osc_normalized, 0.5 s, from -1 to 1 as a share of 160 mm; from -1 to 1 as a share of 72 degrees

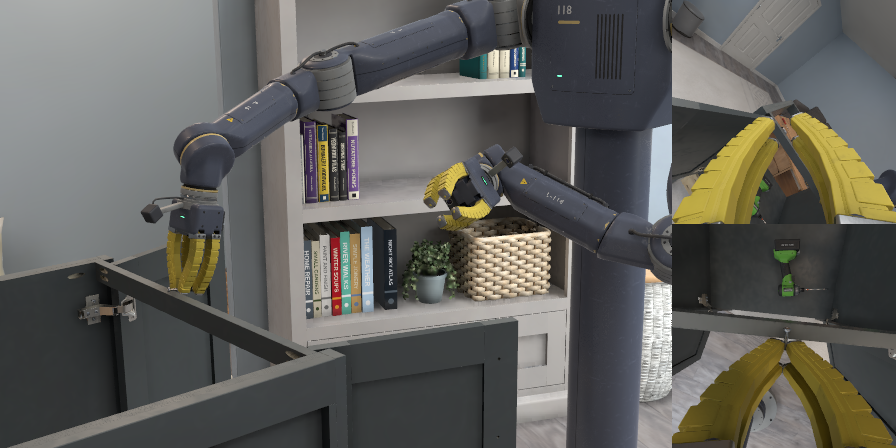R 833 -341 845, 21 -2 -98, -13 -99 0, 0. L 589 21 996, 96 26 -6, 19 -51 84, 17. Camera 1824 972 1341, -70 -68 -23, -69 72 -3

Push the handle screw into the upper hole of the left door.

[-0.004, 0.001, 0.048, 0.000, 0.000, 0.000, 1.00, 0.000, 0.000, 0.000, 0.000, 0.000, 0.000, 0.71]
